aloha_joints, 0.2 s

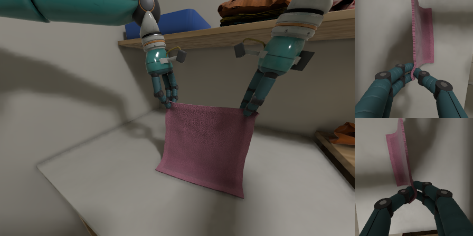R joints 106 38 -93 83 108 -63 65, 514 2 976, 8 21 -98, 100 -5 7, 0, tips 0 -7 147, 12 6 147, -12 6 148. L joints 78 66 -64 94 97 -79 43, 504 221 967, 6 -21 -98, -100 3 -6, 0, tips 0 6 147, 12 -7 148, -12 -7 148. Torso joints 484. Base. Head 26 24. Camera 191 40 1075, 82 40 -41, 43 -90 0
[1.370, 1.144, -1.119, 1.644, 1.688, -1.384, 0.744, 0.00, 0.000, 0.006, 0.147, 0.012, -0.007, 0.148, -0.012, -0.007, 0.148, 1.858, 0.663, -1.630, 1.441, 1.879, -1.099, 1.132, 0.00, 0.000, -0.007, 0.147, 0.012, 0.006, 0.147, -0.012, 0.006, 0.148, 0.484, 0.000, 0.000, 0.000, 0.450, 0.421]

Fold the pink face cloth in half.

[1.377, 1.121, -1.119, 1.599, 1.683, -1.391, 0.722, 0.00, 0.000, -0.008, 0.140, 0.012, 0.004, 0.143, -0.012, 0.005, 0.143, 1.850, 0.647, -1.622, 1.392, 1.884, -1.112, 1.099, 0.00, 0.000, 0.006, 0.141, 0.012, -0.003, 0.143, -0.012, -0.005, 0.143, 0.484, 0.000, 0.000, 0.000, 0.450, 0.421]
